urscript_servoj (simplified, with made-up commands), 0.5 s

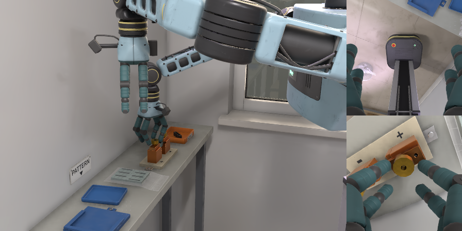R joints 47 75 -67 83 81 -70 -30, 436 -486 85, -1 0 -100, 79 61 -1, 32, tips 19 -24 131, 19 24 131, -19 24 131, -19 -24 131. L joints 103 13 -88 78 -78 97 -23, 485 1 360, 0 0 -100, 0 -100 0, 112, tips 19 66 131, 19 -66 131, -19 -66 131, -19 66 131. Torso joints 786. Base. Camera 478 938 618, -8 -95 -30, -100 8 1
right: servoj([0.8198, 1.3016, -1.1707, 1.4457, 1.4198, -1.2280, -0.5238])
right: rq_move(182)
right: set_thumb([0.019, -0.024, 0.131])
right: set_index([0.019, 0.024, 0.131])
right: set_middle([-0.019, 0.024, 0.131])
right: set_ring([-0.019, -0.024, 0.131])
left: servoj([1.8005, 0.2193, -1.5372, 1.3635, -1.3684, 1.6966, -0.4096])
left: rq_move(0)
left: set_thumb([0.019, 0.066, 0.131])
left: set_index([0.019, -0.066, 0.131])
left: set_middle([-0.019, -0.066, 0.131])
left: set_ring([-0.019, 0.066, 0.131])
set_torso([0.786])
set_base([0.000, 0.000, 0.0000])

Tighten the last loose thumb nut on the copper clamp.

right: servoj([0.8892, 1.2874, -1.2544, 1.4966, 1.4037, -1.2175, -1.8290])
right: rq_move(183)
right: set_middle([-0.019, 0.023, 0.131])
right: set_ring([-0.019, -0.023, 0.130])
set_base([0.000, 0.000, -0.0001])
